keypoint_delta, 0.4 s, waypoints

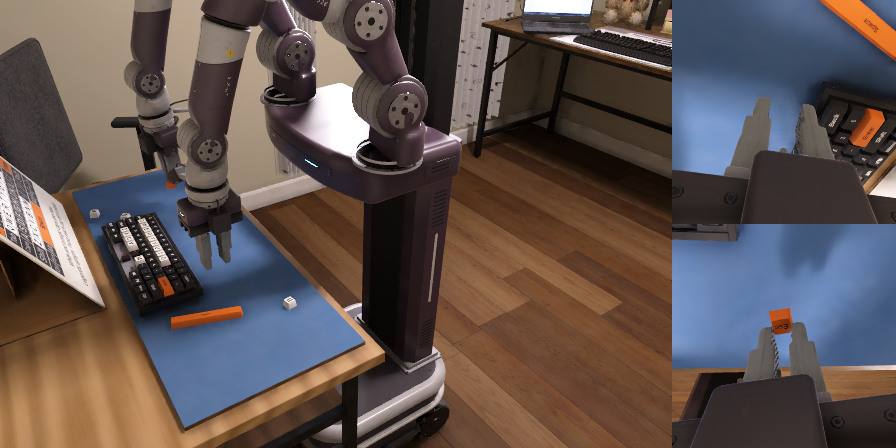R -359 559 1073, 8 99 7, -69 0 73, 14. L -218 570 785, -4 100 2, -81 -2 -59, 25. Base. Camera 1399, 0 54 84, 100 1 0

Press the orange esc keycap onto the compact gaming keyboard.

R474503434496499496510499496 L602509449500500516497497519 B500500500
